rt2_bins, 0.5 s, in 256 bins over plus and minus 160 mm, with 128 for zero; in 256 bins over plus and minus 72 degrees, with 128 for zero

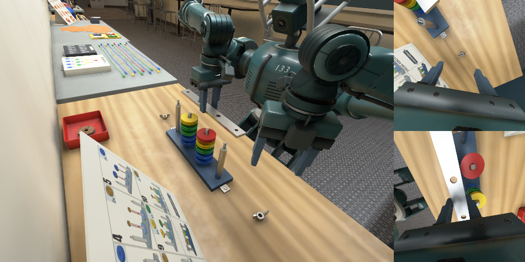R 408 44 171, -2 0 -100, 100 0 -2, 31. L 433 310 186, 0 0 -100, -68 73 0, 74. Base. Camera 717 428 445, -46 -65 -60, -84 54 7

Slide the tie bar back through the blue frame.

0 129 136 130 128 128 128 255 127 139 50 128 128 48 84 128 128 128
